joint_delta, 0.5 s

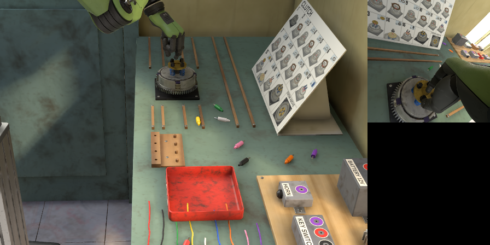R joints 10 34 79 -106 114, 385 -500 121, 2 0 -100, -57 -82 -1, 6, tips 14 32 125, 15 62 125, 6 43 74, -10 40 66. Torso joints 917. Base. Camera -1140 -619 814, 85 4 -53, 7 -100 3

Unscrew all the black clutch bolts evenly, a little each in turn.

R588466352450801499t500500500i500499500m500500500r500501500 B500500500
